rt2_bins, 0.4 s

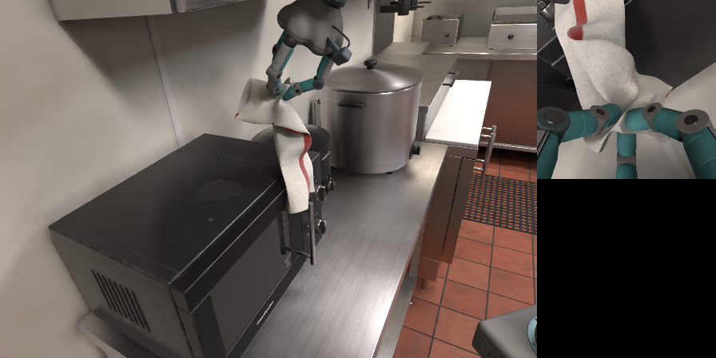R 435 -415 439, 43 -34 -84, 82 -24 52, 7, tips 0 -17 177, 7 4 171, -13 8 175. Camera 597 242 633, -15 -85 -51, -97 24 -10

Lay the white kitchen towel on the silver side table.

0 71 128 167 130 136 141 240 128 128 128 128 128 128 128 128 128
